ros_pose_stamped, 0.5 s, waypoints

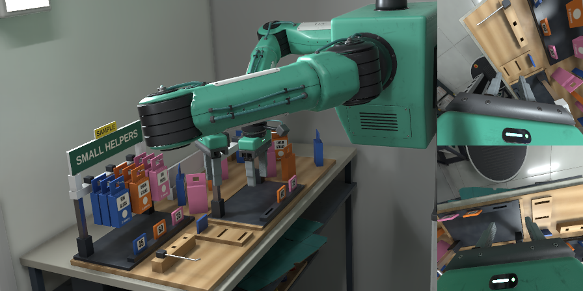R 398 56 153, 0 -1 -100, 0 100 -1, 66. L 443 216 203, 0 -1 -100, 77 -64 1, 38. Base. Camera -272 1444 724, 47 -83 -29, -88 -47 -8
right_pose: {position: {x: 0.3983, y: 0.0564, z: 0.1528}, orientation: {x: 0.000, y: -1.000, z: 0.004, w: 0.002}}
right_gripper: {position: 0.0664}
left_pose: {position: {x: 0.4428, y: 0.2159, z: 0.2031}, orientation: {x: 0.906, y: 0.424, z: -0.002, w: 0.004}}
left_gripper: {position: 0.0381}
base: {forward: 0.0000, left: 0.0000, turn_left: 0.000}

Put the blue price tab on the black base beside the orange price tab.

right_pose: {position: {x: 0.4812, y: 0.1552, z: 0.1065}, orientation: {x: 0.000, y: -1.000, z: 0.002, w: 0.001}}
left_pose: {position: {x: 0.4559, y: 0.3202, z: 0.1877}, orientation: {x: 0.991, y: 0.136, z: 0.002, w: 0.003}}
